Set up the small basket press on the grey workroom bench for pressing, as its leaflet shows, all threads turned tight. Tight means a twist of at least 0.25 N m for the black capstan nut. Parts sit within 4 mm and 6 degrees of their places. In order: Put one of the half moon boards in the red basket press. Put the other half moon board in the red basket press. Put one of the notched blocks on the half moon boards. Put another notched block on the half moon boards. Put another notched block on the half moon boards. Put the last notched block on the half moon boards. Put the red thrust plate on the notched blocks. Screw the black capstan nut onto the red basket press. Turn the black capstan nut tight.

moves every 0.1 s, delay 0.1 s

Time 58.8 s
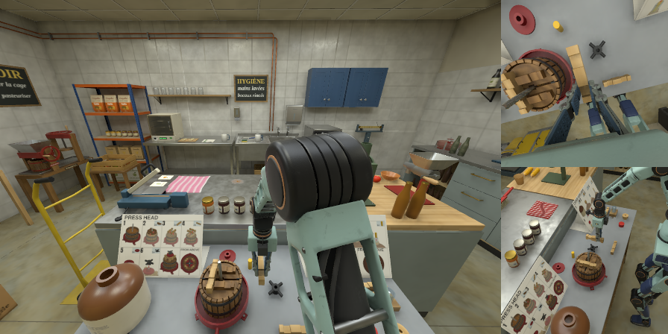C523 R509652362500600500600500497021e517525295

R451502495
R460503495
R468504496
R477505497
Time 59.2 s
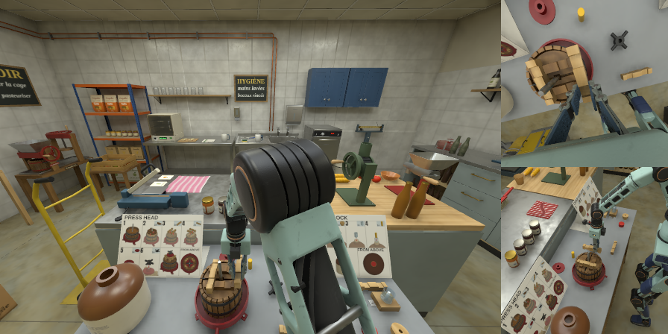C523 R489653360501600500600500497021e509527295

R484504499
R493503499
R499501500
hold
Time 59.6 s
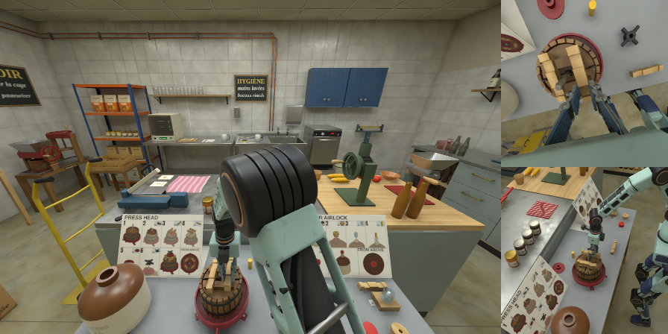C523 R481655359500600500600500497021e506529296

hold
R500500500
R499501501
R497503502500499500500
R497504502
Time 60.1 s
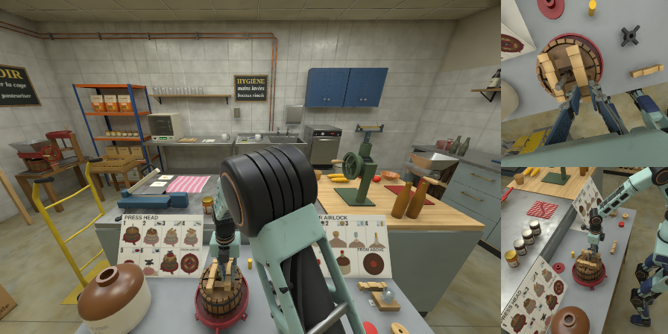C523 R481655359500600500600500497021e505529296

R499504502
R499504501
R499504501
R500504500
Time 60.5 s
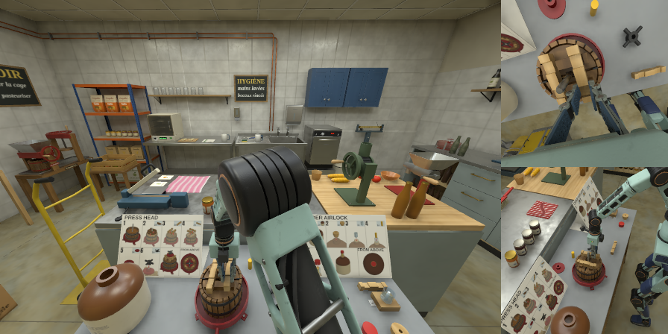C523 R480657360500600500600500498021e504530297

R500504500
R500505500
R500505500
R500504500
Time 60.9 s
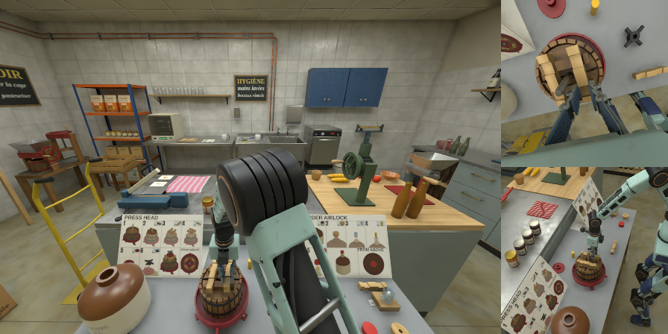C523 R480659360500600500600500498021e504531299

R500504500
R500503500
R500503500
hold
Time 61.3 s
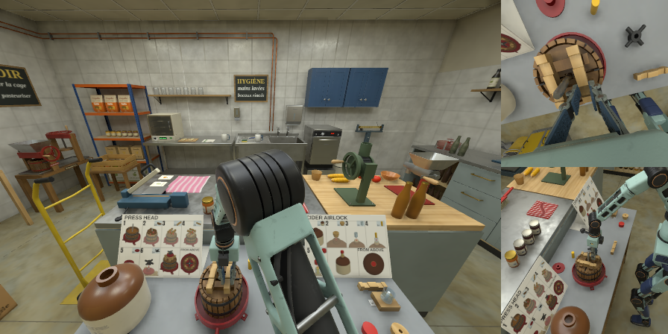C523 R480661360500600500600500498021e504532299

hold
R500502499500500500510
hold
R500501500
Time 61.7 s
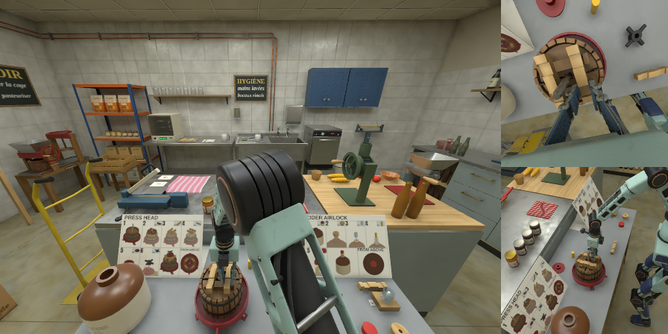C523 R480661360499600500600501498028e504532299

hold
R501495500
R504485500500500499500
R512479500
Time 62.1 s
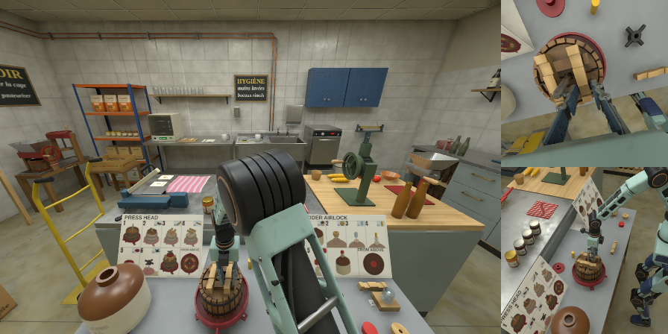C523 R481660360500600500600500498032e504532299

R526478501
R541483502500500500508
R550490503
R554496504499500500522
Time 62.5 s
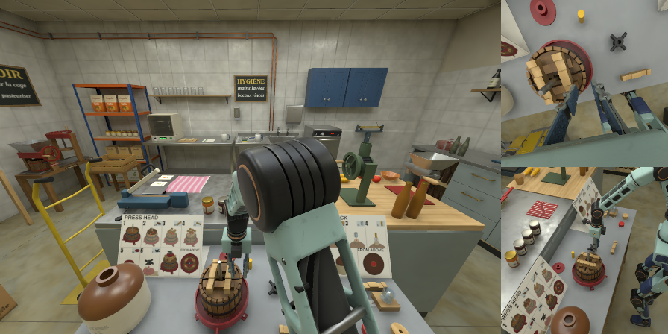C523 R494651360500600501600500498036e511527294

R555500505
R554502506500500500519
R555503506
R555504506500500499516
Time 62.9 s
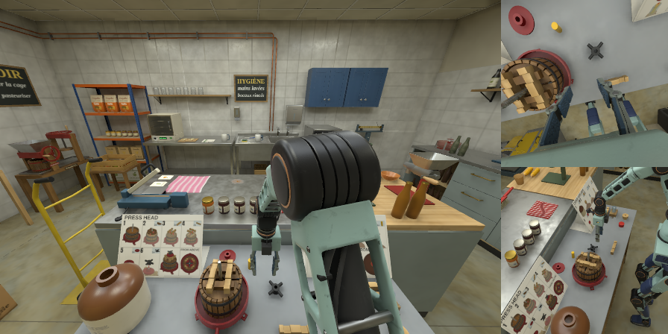C523 R518651362499600500600501498064e520525295

R556505507
R554505507500500500515e514505512
R555505507
R554506507500500499513
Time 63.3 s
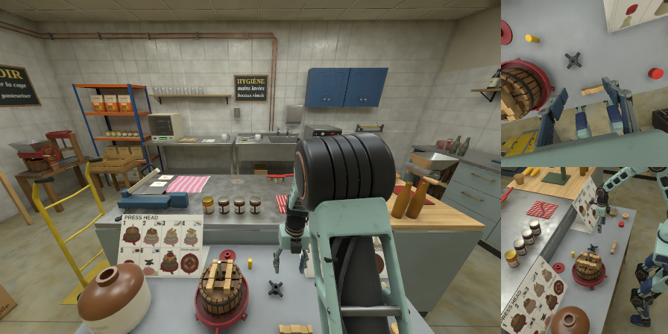C523 R542654365499600500600501498086e528526299

R555506507
R555507508500501499513
R554507508
R553508507500500500514
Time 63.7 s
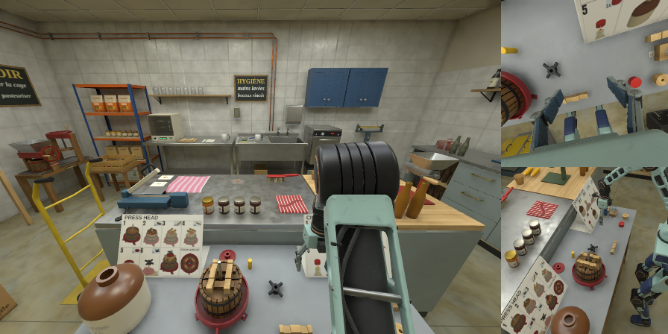C523 R567656368500600500600500498104e537530306

R554509507
R555510508501500499514
R553511508
R553512507501500499516
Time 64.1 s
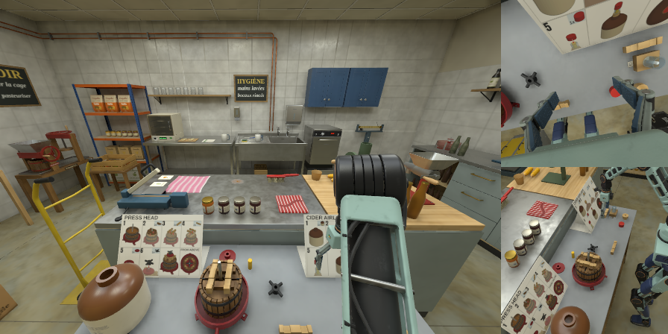C523 R591660371500600500600500498124e549536313

R553513507
R553515508500500500509
R552517508
R552521507
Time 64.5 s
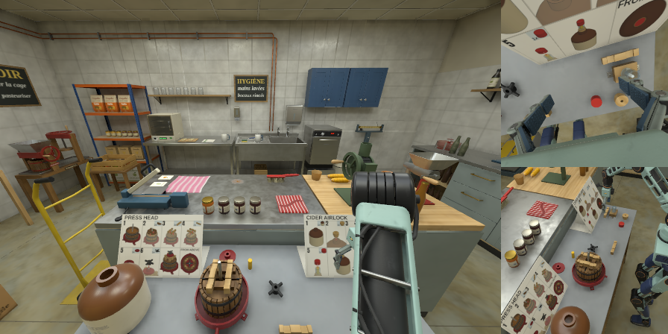C523 R617668374499600499600501498138e567551321

R548525507
R544530506
R539535506
R530536505
